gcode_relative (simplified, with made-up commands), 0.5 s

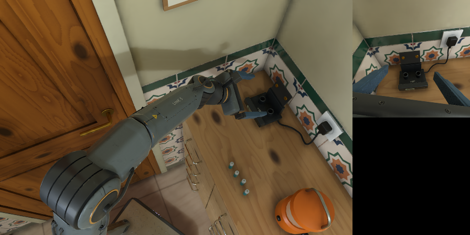R 786 -124 167, 67 -46 -59, -66 -72 -19, 128. Camera 264 -203 991, 33 28 -90, 57 -82 -5

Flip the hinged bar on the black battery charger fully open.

G91 G1 X-0.8 Y0.4 Z0.5 A0.0 B-0.2 C0.1 S128.0
